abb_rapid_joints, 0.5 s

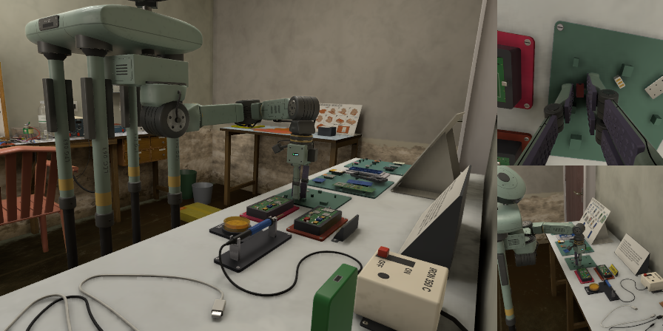R joints -87 92 84 122 85 94 136, 592 182 20, 0 0 -100, -15 99 0, 15. Torso joints 607. Base. Camera 999 -647 289, -57 80 -21, 81 58 3
MoveAbsJ [-87.2,92.2,83.9,121.8,85.0,94.2,136.4], vmax, fine, tool0;
g_MoveTo 15.0;
Set_torso [606.7];
Set_base [0.0,0.0,0.0];

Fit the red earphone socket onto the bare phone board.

g_MoveTo 8.0;
Set_base [0.0,0.1,0.0];
